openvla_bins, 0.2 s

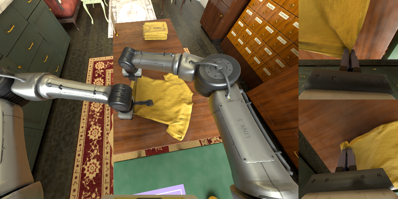R -88 -133 598, 1 23 97, 100 3 -1, 3. L -96 69 499, 0 43 90, -3 90 -43, 3. Base. Head 0 64. Camera 576, 0 -44 -90

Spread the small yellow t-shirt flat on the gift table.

123 132 138 123 128 128 0 124 133 138 128 128 128 1 128 128 128 128 128
